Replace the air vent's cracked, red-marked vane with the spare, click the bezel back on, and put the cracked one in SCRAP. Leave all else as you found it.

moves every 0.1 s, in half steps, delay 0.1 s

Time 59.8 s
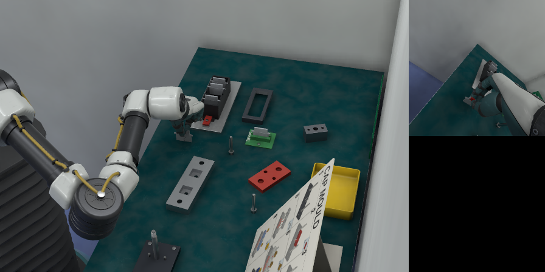C542 R475786575502600507530492595000t515539624i524553625m506553625r490543556l478542551e435746475

hold
hold
R498502504
R498510504501500503500
R497514503
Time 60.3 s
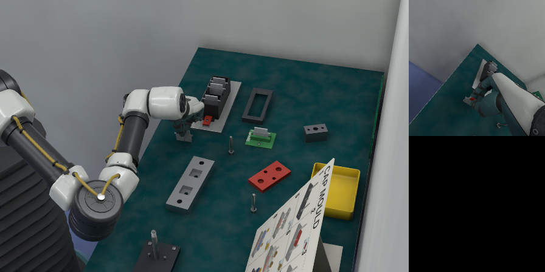C542 R475786575502600507530492595000t515539624i524553625m506553625r490543556l478542551e434750476

R497512503i498493497m500495498
hold
R499502502
hold
R497498501
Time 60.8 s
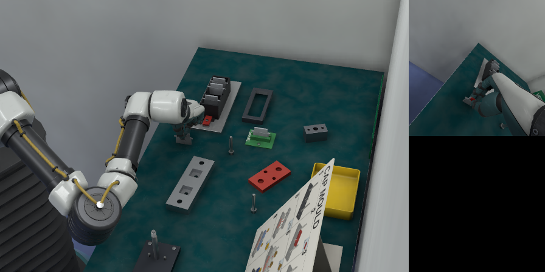C542 R475789575501600508530492595000t515539624i523552625m506553625r490543556l478542551e433754478

hold
Rt501506498i499497499m500497499
Rt501500500i500500501m500499500
Rt500498500i500502500m500502500
Rt500496500i500504500m500504500
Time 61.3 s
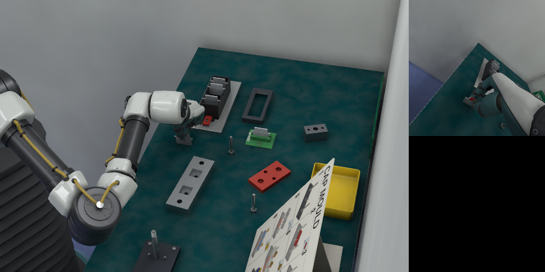C542 R475789575501600508530492595001t515537624i523553626m506554626r490543556l478542551e433754477

Rt500494500i501510500m500508500r500499502l500499501
Ri500507500r500496503l500498505
Rt500498501m500504500r500499505l501498505
Rr500499504l501498504
R497486501r500500506l501500504
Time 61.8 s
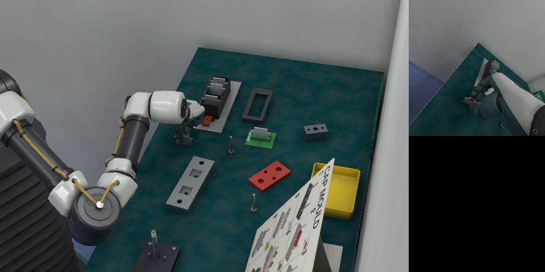C542 R475789575501600508530492595014t515532625i523561626m506561625r490541560l479539556e433754477

R497470501l500500504
R506446502r500500504
R521426502
R542426502498500499500
R564448502496502500500
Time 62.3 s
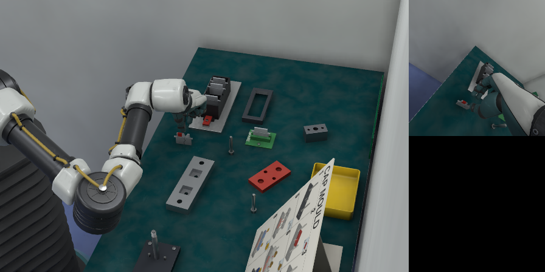C542 R479777575501600507530493595014t515533625i523561626m506561625r490540566l478539560e439740476

R576472505
R588484506496500500500
R604490504494498500500
R615496504494498500500
R622498503494500500500
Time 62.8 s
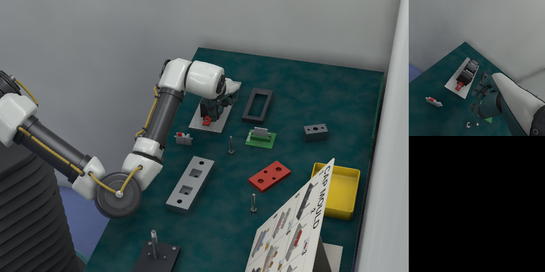C542 R503773576500600504530497595014t515533625i523561626m506561625r490541566l478539560e444762504

R614504501494500498500
R601512501494500498500
R575524501
R544534499
R518530499
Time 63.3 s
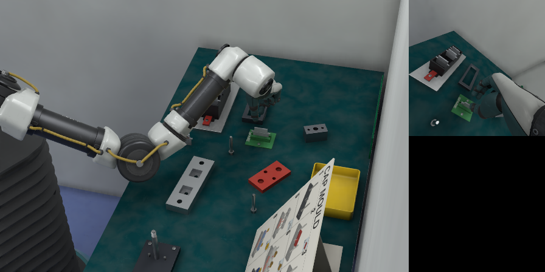C542 R524778576499600501530500596014t515533625i523561626m506562625r490541566l478539560e451759526

R503514497
hold
hold
hold
R498498499
hold
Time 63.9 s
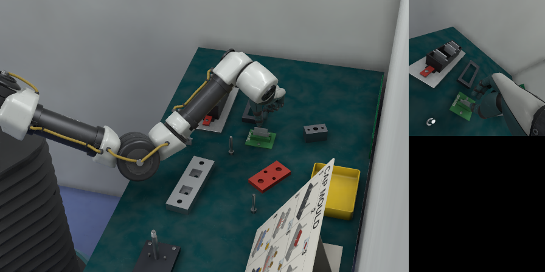C542 R525780576500600500530500595014t515533625i523561626m506562625r490541566l478539560e450760526

hold
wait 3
R496494498
hold
R496494498
hold
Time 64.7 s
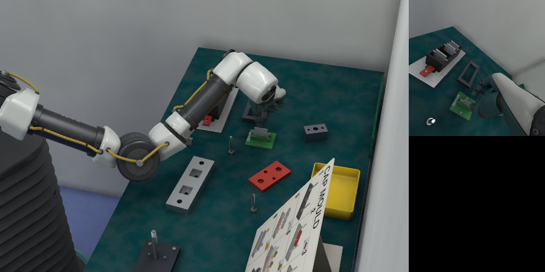C542 R525780576500600500530499595014t515533625i523561626m506562625r490541566l478539560e450760526

hold
R496512498498500499500
R496528498
R496538498
R496532498
R497518501500500500500
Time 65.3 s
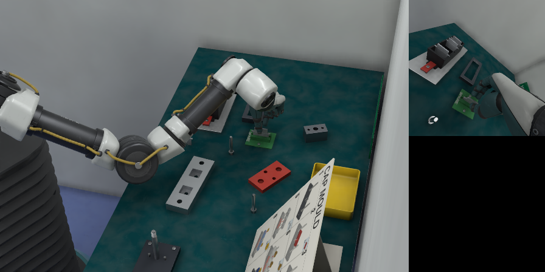C542 R525787575500600500530500595014t515533625i523561626m506562625r490541566l478539560e449762525

hold
hold
hold
Rt500507500i500495500m500495500
hold
Rt500507500i500494500m500494500
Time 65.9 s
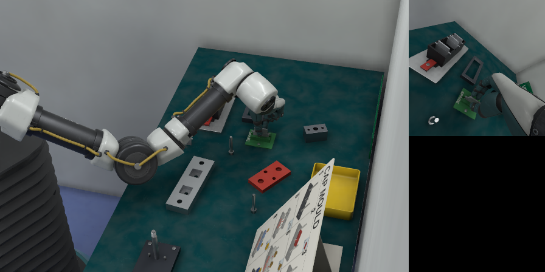C542 R525788575500600500530500595006t515537625i523558626m506558626r490541566l478539560e449762525

Rt500506499i500494500m500494500
R496494498i500494500m500494500
R496482498t501505498i500498499m500499499
R496468498t501511496i499497497m499498497r500500499l501500498
R497444501500502500500t502516494i499496497m499496496r500500497
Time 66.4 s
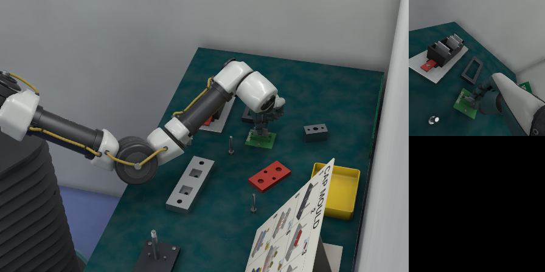C542 R525785575500600499530500595000t515540625i524554626m506555626r490541566l479539559e449761525

R491428507503508499500i499494498m499494497l501500497
R474416526506520496500i498493498r500500497
R451420547507530494500r500500497l501500497
R428444570509540493500i498493497r500500497
R415470586511548494500
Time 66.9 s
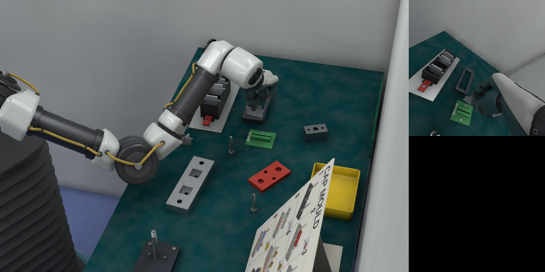C542 R518769583504600504547495588000t515541624i523555626m506555625r490540561l480539555e447764526

R410492593512550492500r500500497l500500498
R410496593512548492500
R416504584509542493500
R427510572507532494500r499501498l500501498
R451522547503520497500
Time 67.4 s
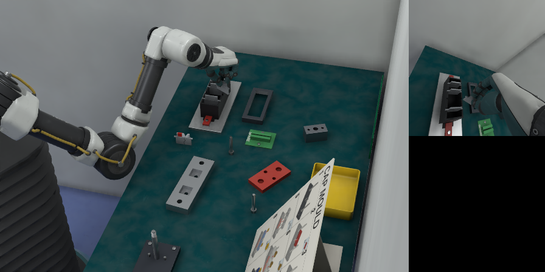C542 R498769605512599510575484564000t515541624i523555625m506555625r490540558l479539553e427780553

R473528524503510499500
R491522505500504500500
R497508501t501512496r500502499l500501499
hold
hold
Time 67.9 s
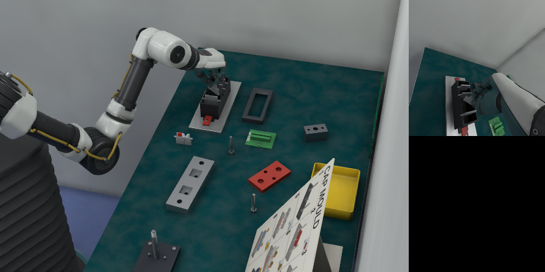C542 R495774608513599510578483560000t514541624i523555625m506555625r490543556l478541551e420783557

hold
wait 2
R498500499503502499500
R497504501
R497510501503502499500
R497512501501498498500
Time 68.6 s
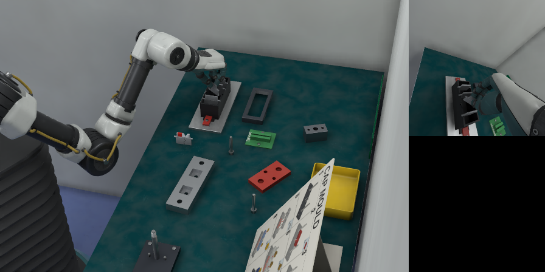C542 R495775608514598511578482560000t514541624i523555625m506555625r490543556l478541551e420784556

R500512500501476498500
R503510499501450498500
R504508495500434500500
R503508497500432500500
R502506501502438501500
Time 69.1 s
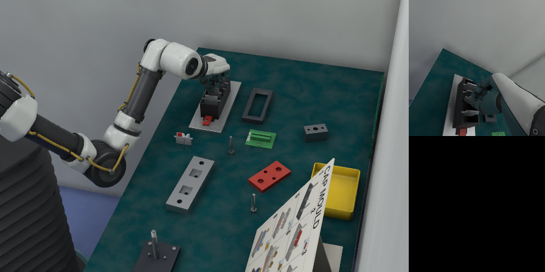C542 R496779608509598515551482584000t514541624i523555625m506555625r490543556l478541551e428782542

R501506503502448501500
R499506502502466501500
R497506501
R497506501501498498500
R498506499500504500500
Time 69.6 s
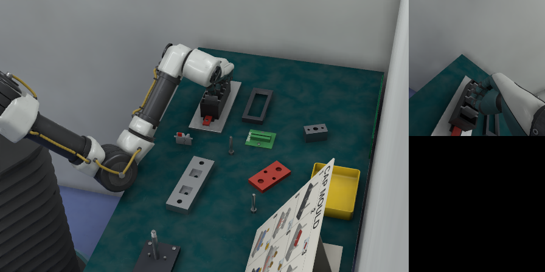C542 R496781608505598518529481594000t514541624i523555625m506555625r490543556l478541551e434779536

R497502501500504500500
hold
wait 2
Rt501507498i499496499m500497499
Rt500499500i500499500m500499500
Rt500498500i500502500m500502500
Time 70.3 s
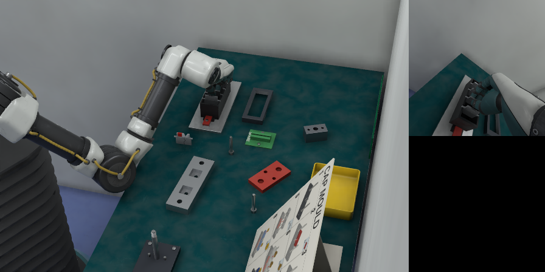C542 R496781608505598518530481593000t514540625i523555626m506555625r490543556l478541551e433779537

Rt500496500i500504500m500504500
Rt500497500i500505500m500505500
Rt500496500i500503500m500503500
Ri500501500m500501500r500500503l500499501
Rt501498500m500499500r500499504l500498505
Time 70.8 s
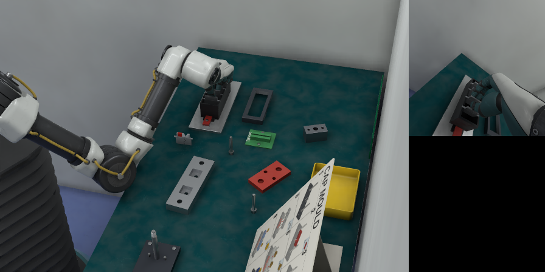C542 R496782608505598518530481593009t514535625i523559625m506560625r490543556l478541551e433780537

R498488499r500498507l500499504
R498478499r500499504l501499506
R498462499m501500500r500501503
R497450501r500500502l501500504
R497452501r500500502l500500502
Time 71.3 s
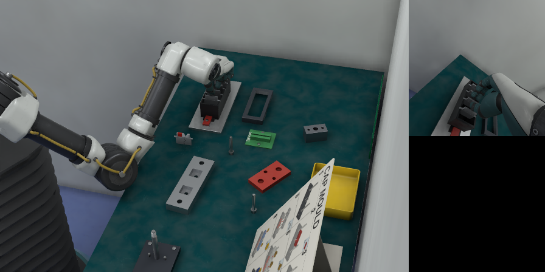C542 R496776608505598518530481593010t515534625i523559625m506559625r490542563l479539558e435778538

R496472500
Rr500499501
Rr500499501
hold
Rr500500501
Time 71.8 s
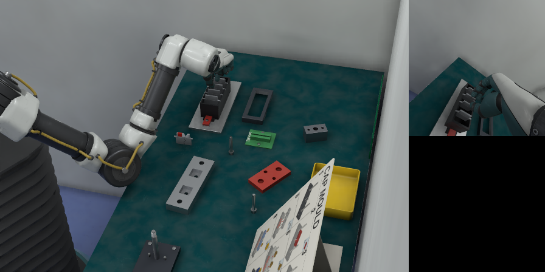C542 R496773608505598518530481593010t515534625i523559625m507559625r490540565l478539559e436776538

hold
hold
hold
hold
hold
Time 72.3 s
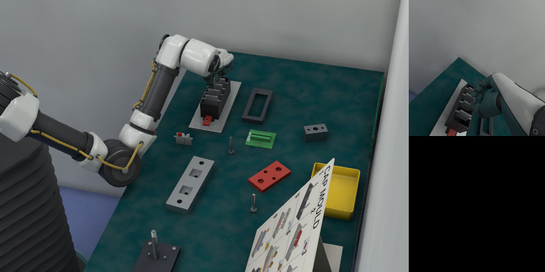C542 R496773608505598518530481593010t515534625i523559625m507559625r490540566l478539559e436776538

hold
hold
hold
hold
hold
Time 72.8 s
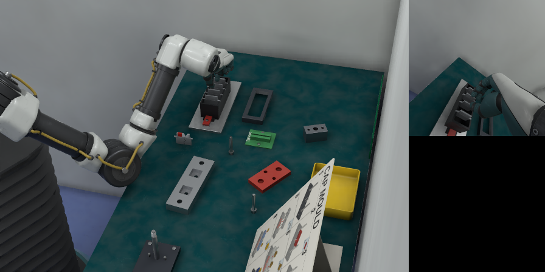C542 R496773608505598518530481593010t515534625i523559625m507559625r490540566l478539559e436776538

hold
hold
hold
hold
hold
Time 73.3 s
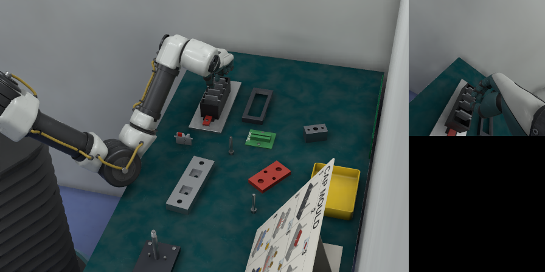C542 R496773608505598518530481593010t515534625i523559625m507559625r490540566l478539559e436776538

hold
hold
hold
hold
hold
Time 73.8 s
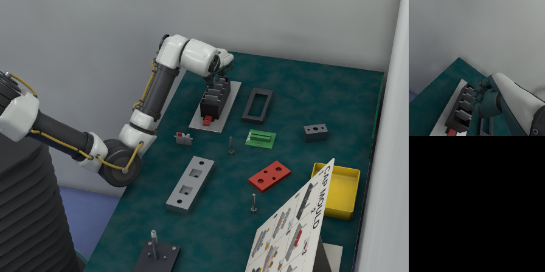C542 R496773608505598518530481593010t515534625i523559625m507559625r490540566l478539559e436776538

hold
hold
hold
hold
hold
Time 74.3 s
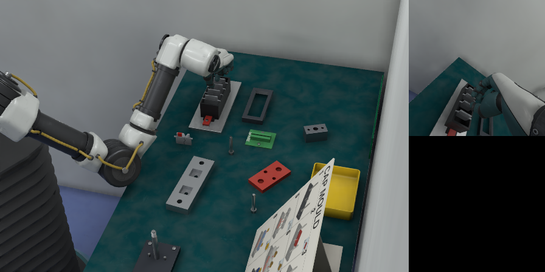C542 R496773608505598518530481593010t515534625i523559625m507559625r490540566l478539559e436776538

R502494501500504500500m500501500
R520492499499520502500t500488500i500512500m500513500
R537488500498540504500t500476500i500524500m500525500
R548490500495556507500t500472500i500528500m500527500
R547492502495562507500
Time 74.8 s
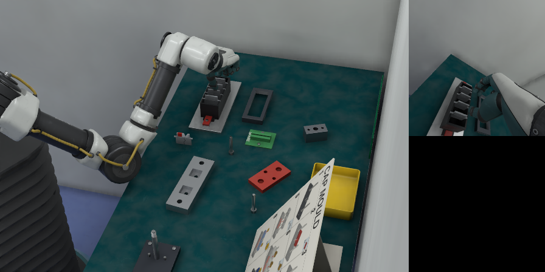C542 R502772608506599516550483585052t515514625i523581626m507581626r490540566l478539559e436776544

R545494501495566507500
R543494500495566507500
R541494500495566507500
R539498499495566507500
R539500501495566507500
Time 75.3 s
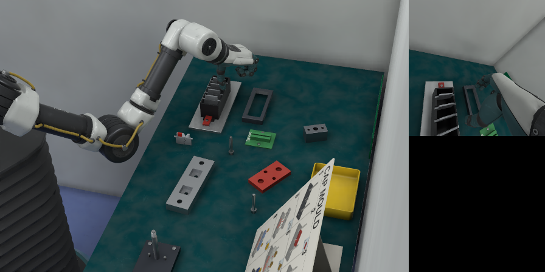C542 R513772608506599509588491547070t515504625i523589626m507589625r490540566l478539559e433772559

R539502501493566506500
R539506501493566506500
R539514499495566507500
R535526499495564507500
R530536500495562507500
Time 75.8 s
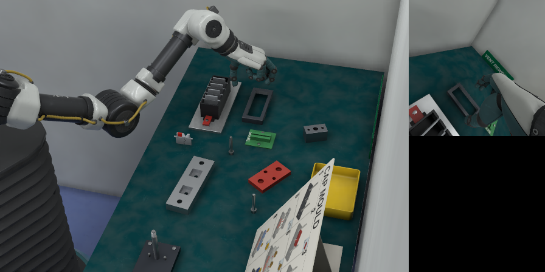C542 R523775607502600503600498494070t515504625i523589626m507589625r490540566l478539559e435762571

R517546501496548505500
R506546500497532501500
R498530499498516499500
R498510499
hold
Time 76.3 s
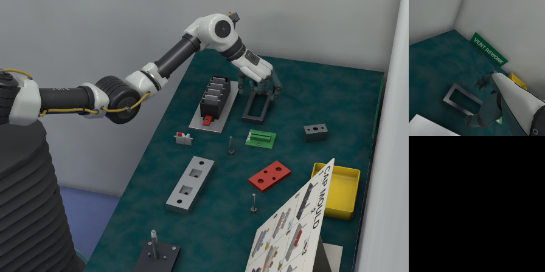C542 R526784607500600500595500469070t515504625i523589626m507589625r490540566l478539559e435758575

hold
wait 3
R496516500
R495536502
R495550502499500502500
R497540501
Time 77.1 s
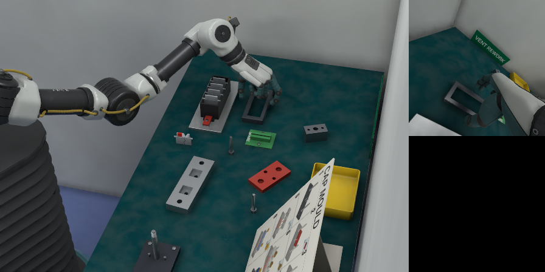C542 R526791607500600500595500469070t515504625i523589626m507589625r490540566l478539559e434760574

R497524501
hold
hold
hold
Rt500503500i500496500m500495500
hold
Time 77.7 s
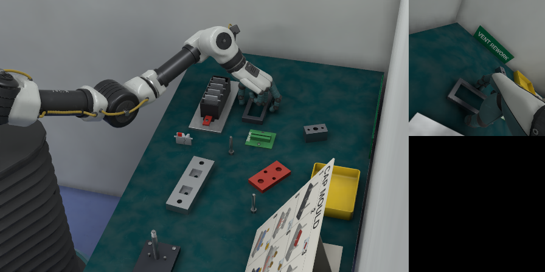C542 R526794608500600500595500469069t515504625i523589626m507588625r490540566l478539559e434760574

Rt500503500i500496500m500495500
Rt500503500i500496500m500495500
Rt500503500i500496500m500495500
Ri500496500m500495500
Rt500503500i500495500m500495500
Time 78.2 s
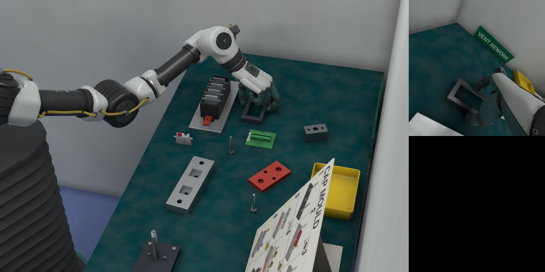C542 R526794608500600500595500469057t515509625i523582626m507580626r490540566l478539559e434760574

Rt500503500i500495500m500495500
Rt500498500i500495500m499500500
Ri500495500
Rt500507500i500498500m500496499r500500499
Rt501518499i500496499m500492498r500500497l501500498
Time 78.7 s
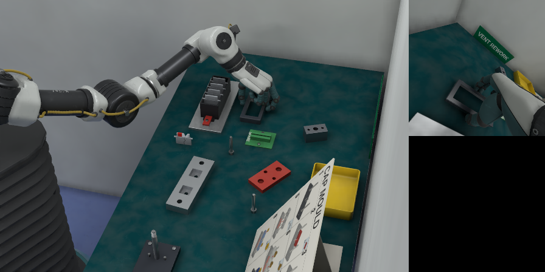C542 R526794608500600500595500469055t515507625i523576626m506578625r490540566l478539559e434760574

Rt502524497i499493498m500489497
Rt501521497i499491498r500500497l501501497
R496486498t501521497i499489498m500488497r500500497
R498470499l500500498
R496446498r500500497l500500498
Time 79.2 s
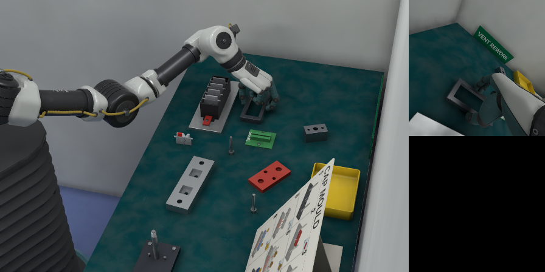C542 R526792608500600500595500469051t516510625i523577625m506577625r490540561l479540556e434760574

R496424500
R480412502r500501497l500501498
R454408507
R422426511r500501498l500501498
R399454515
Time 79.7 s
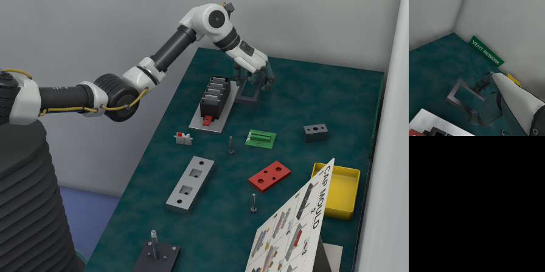C542 R518774609500600500595500469051t516510625i523577625m506577625r490541558l479541553e433759577

R390486515r499501498l500501498
R399506515
R423518509
R452528506499498502500
R477526503
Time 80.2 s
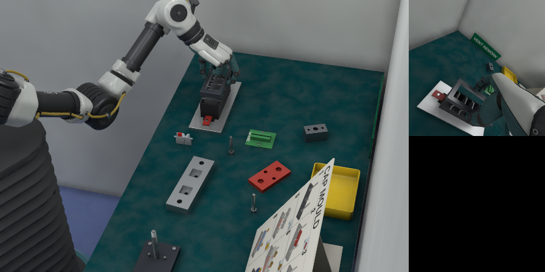C542 R498775612500600500595500470051t516510625i523577625m506577625r490542556l478542551e419769580

R491514501
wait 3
R497496501
hold
hold
R502498501496500498500
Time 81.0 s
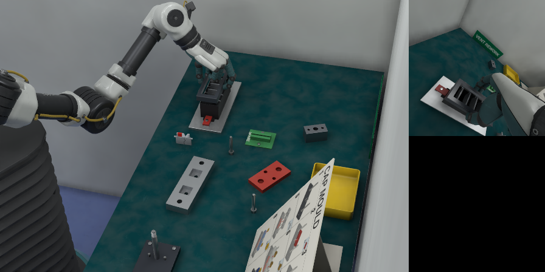C542 R497777612499600500595501470051t516510625i523577625m506577625r490542556l478542551e417770580

R504498500494500498500
R504502502
R500502500
R498504499
R498506499
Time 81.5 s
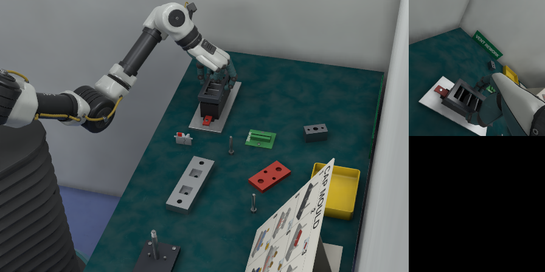C542 R498779612500600497596499470051t516510625i523577625m506577625r490542556l478542551e418770580

R498508499
R496508498
R496508500
R497506501
hold
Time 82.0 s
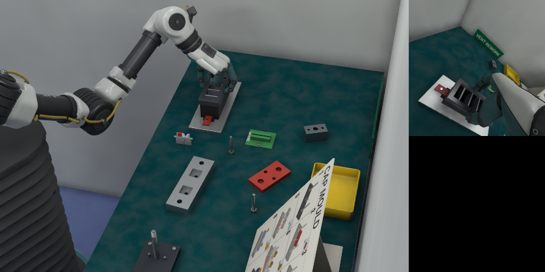C542 R498781612500600498595499470051t515510625i523577625m506577625r490542556l478542551e417771579

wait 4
R497500501
hold
hold
hold
R497500501t503535492i499484497m499482494
R497504501t505551482i498475494m499474490r500501501l500500501
R498508499t505553481i498474494m499473490r500501500
R498514499t506554480i498473493m499472489l501500500
R498520499l501500499
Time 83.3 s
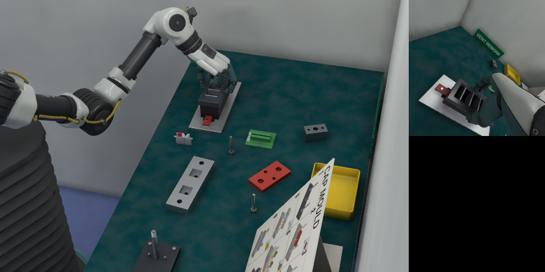C542 R498782612500600498595499470050t515511624i524576625m506576625r490543557l478542552e417771579

R497526501
R497532501
R497538501t505554480i497472492
R497540501
R497540501
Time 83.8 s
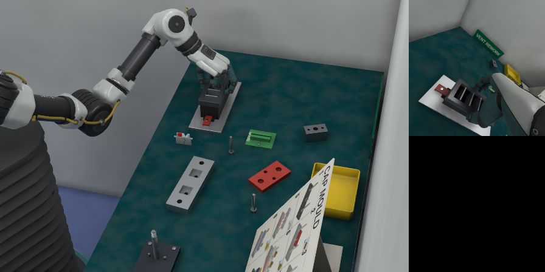C542 R498782612502600499595498470050t515511624i524575625m506575624r490543556l478542551e417772579

hold
hold
R497524501
R497510501
R497502501
R496494500
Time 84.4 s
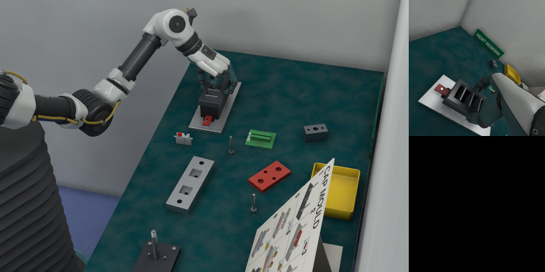C542 R498782612500600498595499470050t515510624i524575625m506575624r490543556l478542551e417771579

R496492500
R496490500
hold
hold
Rt502530494i498486497m500486496
Rt500499500i500499500m500499500
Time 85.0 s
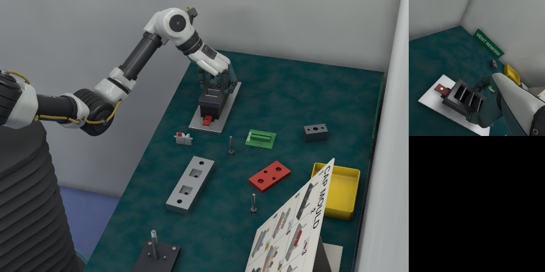C542 R498782612500600497595499470050t515510624i524575625m506575625r490543556l478542551e417771579

Rt500498500i500502500m500502500
Rt500496500i500504500m500504500
Rt500492499i500510500m500510500r500499502l500499501
Rt500492499i500515500m500515500r500498504l501497503
Rt500497500i500509500m500509500r500499503l501498505
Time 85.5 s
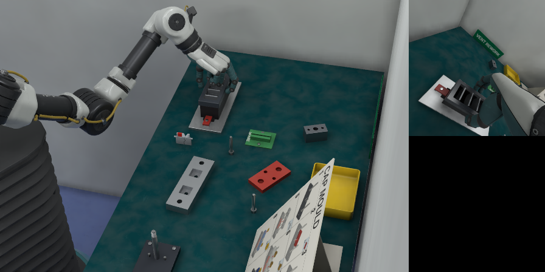C542 R498781612500600498596499470070t515501624i524586626m506586625r490542558l478540552e417771579

Rt500501501m500503500r500499506l500499503
R498492499t500503501i500499500l500500502
R497482501t500503500r500499505l500500502
R497474501r500500502
R496472500r500500502l500500502
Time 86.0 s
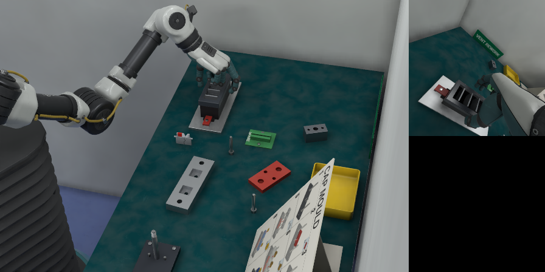C542 R498779612500600498596499470071t515504624i524590625m506589625r490540565l478539557e418770580

R496476498
Rl501500502
hold
R497496501
Rl500500501
R499494497500498500500t500507500i500494500m500494500
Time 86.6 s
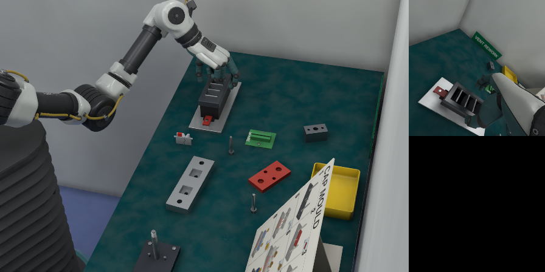C542 R498776612500600498595499470070t515504624i524590625m506589625r490540566l479539559e418769581

R505484478500486500500t500513500i500488500m500488500
R512474455500470500500t500512500i500488500m500488500
R517474431500452500500t500511500i500488500m500488500
R517482421500440500500t500510500i500488500m500488500
R508490417502434501500t500509500i500488500m500488500
